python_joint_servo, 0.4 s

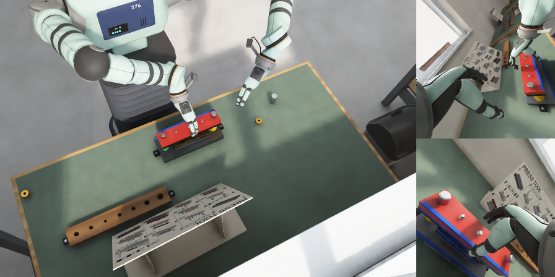R joints 113 16 -110 102 84 -74 143, 423 70 130, -1 -1 -100, 100 0 -1, 69, tips 12 -2 104, 20 80 105, 5 80 105. L joints 73 89 -68 109 134 -49 -15, 470 251 264, 4 -17 -98, -59 79 -16, 69, tips 13 2 105, 20 -80 105, 5 -81 105. Torso joints 326. Base. Camera 976 -177 1229, -39 23 -89, 44 90 4
right.servo_j([1.972, 0.273, -1.928, 1.780, 1.460, -1.298, 2.501])
right.gripper.move(0.069)
right.move_thumb(0.012, -0.002, 0.104)
right.move_index(0.020, 0.080, 0.105)
right.move_middle(0.005, 0.080, 0.105)
left.servo_j([1.268, 1.546, -1.194, 1.894, 2.346, -0.856, -0.255])
left.gripper.move(0.069)
left.move_thumb(0.013, 0.002, 0.105)
left.move_index(0.020, -0.080, 0.105)
left.move_middle(0.005, -0.081, 0.105)
torso.move(0.326)
base.move(0.000, 0.000, 0.000)

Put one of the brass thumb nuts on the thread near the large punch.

right.servo_j([2.000, 0.296, -1.912, 1.794, 1.494, -1.303, 2.479])
right.move_thumb(0.012, -0.001, 0.104)
right.move_index(0.020, 0.079, 0.105)
right.move_middle(0.005, 0.079, 0.105)
left.servo_j([1.268, 1.545, -1.194, 1.892, 2.346, -0.857, -0.256])
left.move_thumb(0.012, 0.003, 0.105)
left.move_index(0.020, -0.081, 0.105)
left.move_middle(0.005, -0.080, 0.105)
